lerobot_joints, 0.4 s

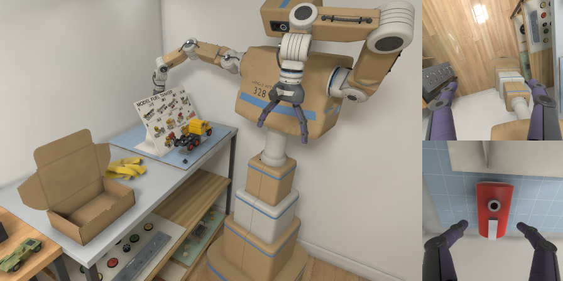R joints 30 101 -73 64 -46 18 52, 132 -783 107, 5 -17 -98, 96 27 0, 90, tips 0 -54 146, 0 53 147. L joints 135 20 -108 99 -84 41 -106, 364 188 378, 0 0 -100, 0 -100 0, 126, tips 0 75 146, 0 -74 147. Torso joints 609. Base. Camera 1007 496 690, -65 -60 -46, -69 72 3
{"right_j1.pos": 29.6, "right_j2.pos": 100.5, "right_j3.pos": -73.3, "right_j4.pos": 64.5, "right_j5.pos": -45.6, "right_j6.pos": 18.1, "right_j7.pos": 51.6, "right_grip.pos": 72, "right_thumb_x.pos": 0.0, "right_thumb_y.pos": -53.8, "right_thumb_z.pos": 146.3, "right_index_x.pos": 0.0, "right_index_y.pos": 53.1, "right_index_z.pos": 146.8, "left_j1.pos": 135.0, "left_j2.pos": 20.4, "left_j3.pos": -107.9, "left_j4.pos": 98.5, "left_j5.pos": -83.7, "left_j6.pos": 40.9, "left_j7.pos": -106.3, "left_grip.pos": 100, "left_thumb_x.pos": 0.0, "left_thumb_y.pos": 74.6, "left_thumb_z.pos": 146.0, "left_index_x.pos": 0.0, "left_index_y.pos": -74.0, "left_index_z.pos": 146.6, "t1.pos": 608.7, "forward.pos": 0.0, "left.pos": 0.0, "turn_left.pos": 0.0}

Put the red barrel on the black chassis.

{"right_j1.pos": 28.6, "right_j2.pos": 96.5, "right_j3.pos": -75.5, "right_j4.pos": 60.6, "right_j5.pos": -42.4, "right_j6.pos": 18.5, "right_j7.pos": 52.6, "right_grip.pos": 72, "right_thumb_x.pos": 0.0, "right_thumb_y.pos": -53.9, "right_thumb_z.pos": 146.3, "right_index_x.pos": 0.0, "right_index_y.pos": 53.4, "right_index_z.pos": 146.8, "left_j1.pos": 135.0, "left_j2.pos": 20.4, "left_j3.pos": -107.9, "left_j4.pos": 98.5, "left_j5.pos": -83.7, "left_j6.pos": 40.9, "left_j7.pos": -106.3, "left_grip.pos": 100, "left_thumb_x.pos": 0.0, "left_thumb_y.pos": 74.6, "left_thumb_z.pos": 146.0, "left_index_x.pos": 0.0, "left_index_y.pos": -74.0, "left_index_z.pos": 146.6, "t1.pos": 608.7, "forward.pos": 0.0, "left.pos": 0.0, "turn_left.pos": 0.0}
